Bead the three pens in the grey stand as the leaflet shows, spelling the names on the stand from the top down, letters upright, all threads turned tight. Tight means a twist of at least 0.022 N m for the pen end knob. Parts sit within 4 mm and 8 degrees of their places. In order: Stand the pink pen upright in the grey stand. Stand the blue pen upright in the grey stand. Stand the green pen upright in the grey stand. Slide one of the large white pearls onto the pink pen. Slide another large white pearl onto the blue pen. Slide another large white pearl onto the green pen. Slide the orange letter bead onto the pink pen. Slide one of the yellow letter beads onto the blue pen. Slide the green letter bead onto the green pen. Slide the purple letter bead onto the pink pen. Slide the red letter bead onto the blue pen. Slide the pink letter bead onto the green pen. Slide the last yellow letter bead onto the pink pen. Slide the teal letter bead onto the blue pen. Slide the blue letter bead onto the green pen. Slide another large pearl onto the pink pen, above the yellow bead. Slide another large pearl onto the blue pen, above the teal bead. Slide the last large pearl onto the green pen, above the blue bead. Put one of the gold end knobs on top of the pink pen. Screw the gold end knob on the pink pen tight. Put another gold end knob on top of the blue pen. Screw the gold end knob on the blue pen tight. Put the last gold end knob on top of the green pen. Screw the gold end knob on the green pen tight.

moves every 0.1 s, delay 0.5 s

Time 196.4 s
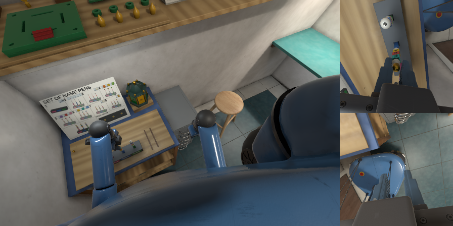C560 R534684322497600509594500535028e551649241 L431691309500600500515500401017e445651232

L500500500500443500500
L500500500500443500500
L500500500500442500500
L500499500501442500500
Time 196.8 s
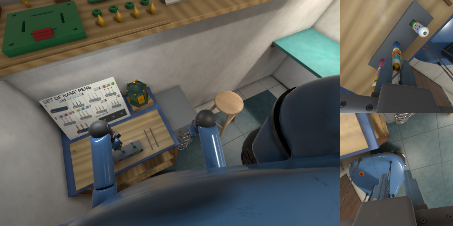C560 R534684322497600509594500535028e551649241 L431691309500600500585500448017e445651232

L500499500501443500500
L500500499500443500500
L500500499500442499500
L500500500500442500500
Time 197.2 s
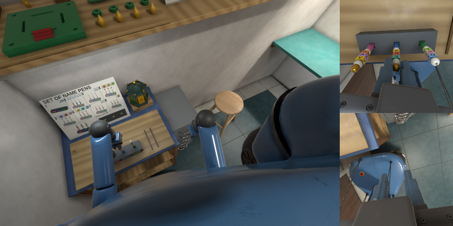C560 R534684322497600509594500535028e551649241 L431691309499600500595501532017e445651232

L500500500500442500500
L500500500500443500500
L500500500500443500500
L500500500500442500500
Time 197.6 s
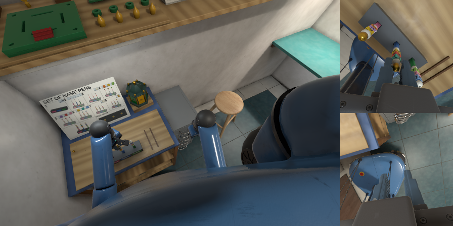C560 R534684322497600509594500535028e551649241 L431691309499600500537500593017e445651232

L500499500500444500500
L500499500500450500500
L500500500500459500493
L501500499500476500500
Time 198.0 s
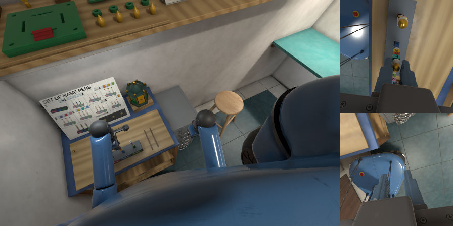C560 R534684322497600509594500535028e551649241 L431691309500600499452500588017e445651232

hold
L500500500
hold
L500500500500500500497
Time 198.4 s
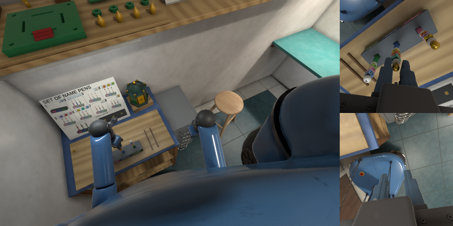C560 R534684322497600509594500535028e551649241 L431691309500600499403500524017e445651233

hold
L500500500500500500497
L500500500500503500497
L500500500500517500497
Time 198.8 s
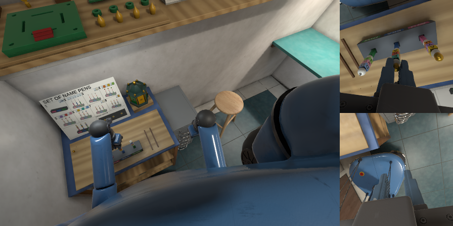C560 R534684322497600509594500535028e551649241 L431691309500600499400500503012e445651233

L500500500500533500497
L500500500500546500497
L500500500500554500497
L500500500501557500497
L500500500501557500500
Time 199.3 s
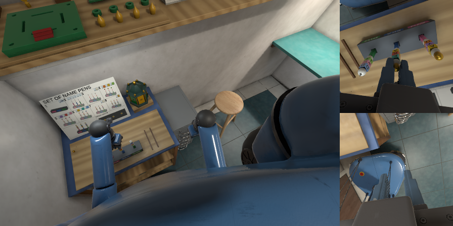C560 R534684322497600509594500535028e551649241 L431691309500600499400500508012e445651233

L500500500500557500500
L500500500500558500500
L500500500500558500497
L500500500500557500500
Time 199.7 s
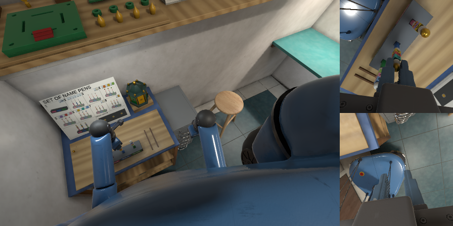C560 R534684322497600509594500535028e551649241 L431691309500600499431500572012e445651233

L500500500500557500497
L500500500500557500500
L500500500500558500500
L500500501500558500497
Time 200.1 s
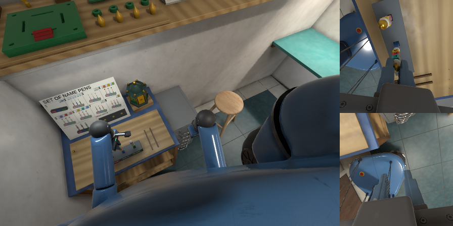C560 R534684322497600509594500535028e551649241 L431691309500600500511500599012e445651232

L500500501500557500500
L500500500500557500500
L500500500500557500500
L500500500500557500500
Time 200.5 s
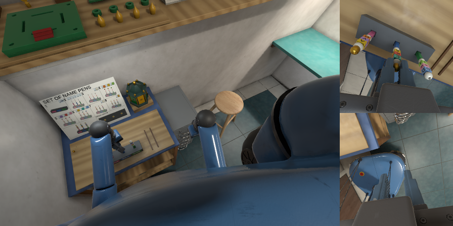C560 R534684322497600509594500535028e551649241 L431691309500600500583500556012e445651232

L500500500500558500497
L500500500500558500497
L500500500500557500497
L500500500500557500497
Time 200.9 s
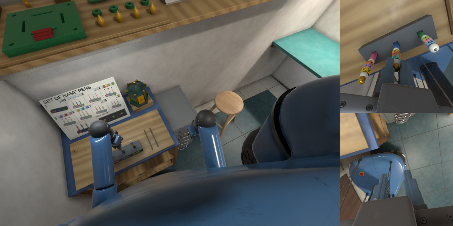C560 R534684322497600509594500535028e551649241 L431691309500600500596500472012e445651232

L500500500500557500497
L500500500500557500497
L500500500501558500497
L500500499501557500497
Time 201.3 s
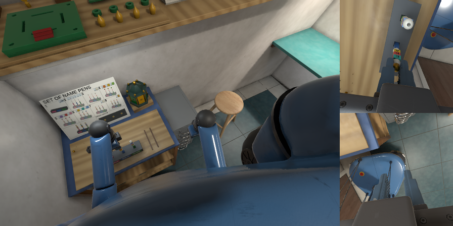C560 R534684322497600509594500535028e551649241 L431691309500600500540500408012e445651232

L500499499500550500500
L500499500500541500510
L500500500500523500505
L500500500500508500500
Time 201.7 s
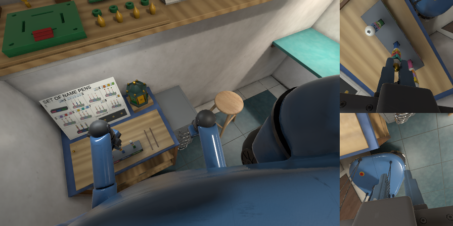C560 R534684322497600509594500535028e551649241 L431691309500600500455500410012e445651233

hold
hold
hold
hold
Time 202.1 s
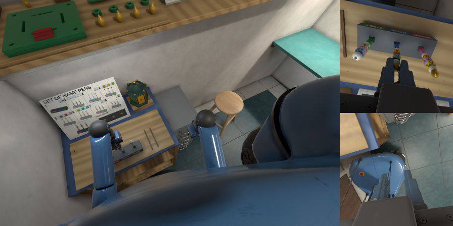C560 R534684322497600509594500535028e551649241 L431691309500600500409500459012e445651232

hold
L500500500500483500500
L500500500500464500500
L500500500500453500500
L500500500500446500500
L500500500500443500500
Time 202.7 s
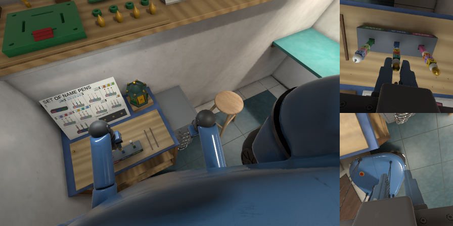C560 R534684322497600509594500535028e551649241 L431691309500600500408500462017e445651232

L500500500500443500500
L500499500500443500500
L501499500500443500500
L501500500500442500500
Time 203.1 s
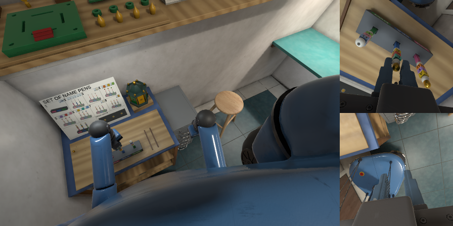C560 R534684322497600509594500535028e551649241 L431691309500600500442500419017e445651232

L500500500500442500500
L500500500500443500500
L500500500500443500500
L500500500500443500500
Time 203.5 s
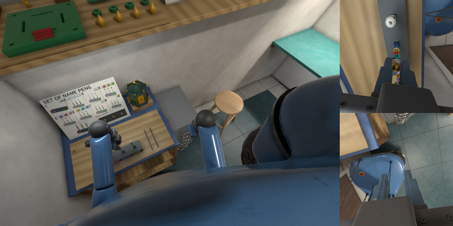C560 R534684322497600509594500535028e551649241 L431691309500600500525500403017e445651232

L500499500500442500500
L500499500500443500500
L500500500500443500500
L500500500500443500500
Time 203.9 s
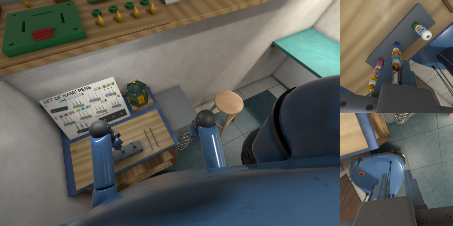C560 R534684322497600509594500535028e551649241 L431691309500600500590500457017e445651232

L500500500501443500500
L500500499501442500500
L500500499500442500500
L500499500500443500500
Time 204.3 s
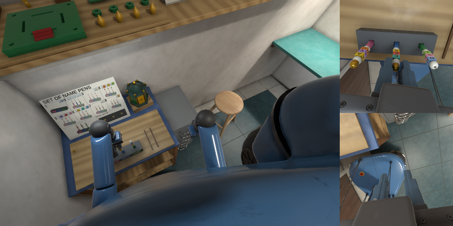C560 R534684322497600509594500535028e551649241 L431691309499600500591501542017e445651232

L500500500500443500500
L500500500500442500500
L500500500500442500500
L500499500500443500500
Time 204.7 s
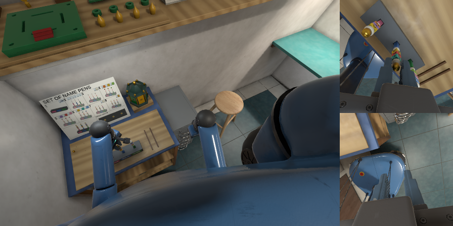C560 R534684322497600509594500535028e551649241 L431691308499600500526500597017e445651232

L500500500500444500500
L500500500501450500500
L500500500501459500492
L500499499500476500500
